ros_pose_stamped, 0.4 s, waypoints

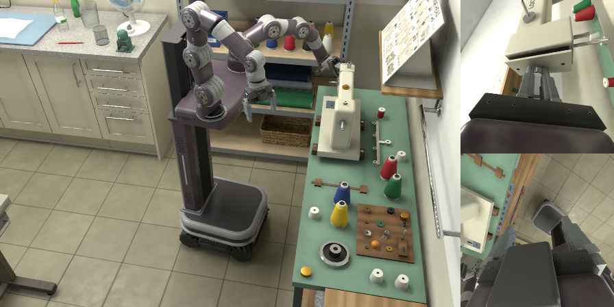R 298 -247 332, 13 -3 -99, -70 -71 -7, 94. L 541 332 213, 59 -76 27, 50 8 -86, 16. Base. Camera 718 -1611 1418, -28 69 -67, 94 34 -4
right_pose: {position: {x: 0.2984, y: -0.2470, z: 0.3316}, orientation: {x: -0.923, y: 0.378, z: -0.068, w: 0.010}}
right_gripper: {position: 0.0940}
left_pose: {position: {x: 0.5406, y: 0.3316, z: 0.2128}, orientation: {x: -0.063, y: 0.599, z: -0.676, w: 0.424}}
left_gripper: {position: 0.0164}
base: {forward: 0.0000, left: 0.0000, turn_left: 0.000}

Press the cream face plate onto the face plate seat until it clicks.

right_pose: {position: {x: 0.2983, y: -0.2472, z: 0.3316}, orientation: {x: -0.923, y: 0.378, z: -0.068, w: 0.010}}
left_pose: {position: {x: 0.5419, y: 0.3254, z: 0.2140}, orientation: {x: -0.063, y: 0.599, z: -0.677, w: 0.424}}
left_gripper: {position: 0.0000}
